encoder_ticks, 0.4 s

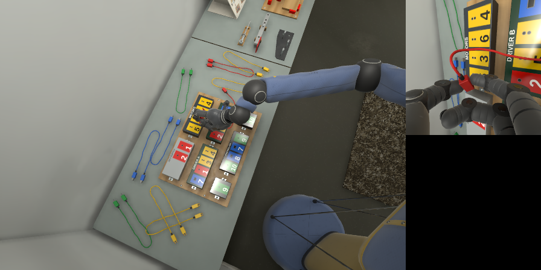R joints 52 13 -69 89 -51 -52 -79, 838 208 982, 50 32 -80, -74 -33 -59, 0, tips 0 -27 169, 15 2 169, -15 -26 118. Torso joints 938. Base. Camera 486 414 2005, 28 -16 -95, -62 -79 -5
2641,2198,1258,3059,1462,1455,1153,0,0,-27,169,15,2,169,-15,-26,118,938,0,0,2048

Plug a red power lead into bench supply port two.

2612,2151,1375,2976,1350,1501,1336,0,0,-21,167,15,-9,163,-15,-25,118,938,0,0,2048
